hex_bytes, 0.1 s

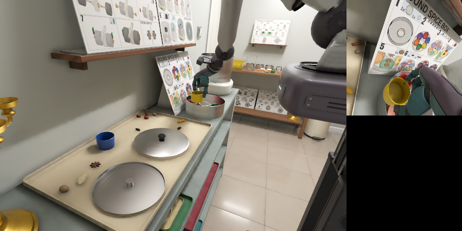R 142 278 926, 0 100 0, -52 0 85, 35, tips 15 13 124, 15 81 125, 6 45 63, -10 43 56, -22 42 51. Base. Camera 400, 2 40 92, 100 -4 0

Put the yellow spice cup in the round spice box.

6D18488057EC80D7C8CC2800800800800800800800800800800800800800800800800800800
